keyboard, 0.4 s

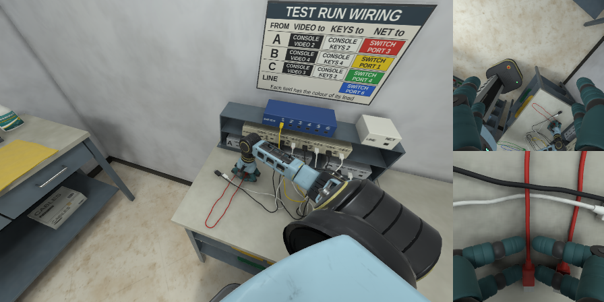R 88 653 470, -2 100 -3, -87 -1 49, 6, tips 19 -11 109, 19 11 109, -19 13 108, -19 -14 109. L -494 73 100, 0 100 0, -22 0 97, 112, tips 19 66 131, 19 -66 131, -19 -66 131, -19 66 131. Base. Head -38 45. Camera 647, 0 71 71, 100 0 0

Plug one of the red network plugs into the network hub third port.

R> x6 thumb 0 6 0 index 0 -5 0
